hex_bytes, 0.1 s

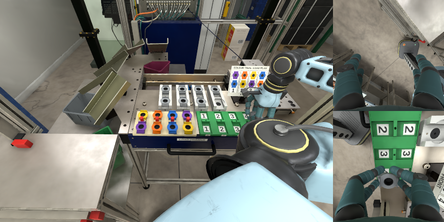R 339 417 355, 0 100 1, 2 -1 100, 9, tips 19 -15 128, 19 10 127, -19 28 131, -19 -28 131. L -530 56 -183, 0 100 0, 74 0 67, 112, tips 19 66 131, 19 -66 131, -19 -66 131, -19 66 131. Base. Head -42 48. Camera 504, 0 74 67, 100 0 0

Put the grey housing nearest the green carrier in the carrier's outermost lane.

7FD7FC809800800800ED2800800800800800800800800800800800800800800800800800800000800800800800800800800800800800800800800800800800800
